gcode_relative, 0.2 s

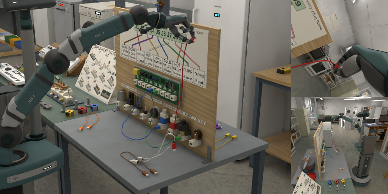R 379 665 631, 49 44 -75, 3 85 52, 5, tips 15 33 124, 16 60 126, 7 45 63. Base. Camera 1600 -596 995, -72 61 -33, 64 77 -1

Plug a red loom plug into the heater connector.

G91 G1 X4.3 Y4.7 Z16.8 A3.1 B-1.4 C0.3 S0.0
